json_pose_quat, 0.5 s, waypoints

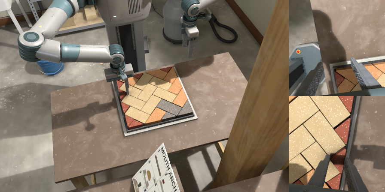R 493 -118 886, 0 0 -100, 0 -100 0, 38. L 395 253 981, 0 0 -100, 100 -1 0, 72. Base. Camera 1407 -165 1980, -61 10 -78, 24 97 -6
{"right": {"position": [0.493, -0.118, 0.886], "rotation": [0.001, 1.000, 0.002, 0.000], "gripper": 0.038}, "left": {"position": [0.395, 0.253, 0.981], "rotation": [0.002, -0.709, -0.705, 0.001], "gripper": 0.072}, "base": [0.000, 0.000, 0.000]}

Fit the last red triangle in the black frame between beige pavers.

{"right": {"position": [0.494, -0.117, 0.876], "rotation": [0.002, 1.000, 0.003, -0.002], "gripper": 0.051}, "left": {"position": [0.395, 0.253, 0.982]}}
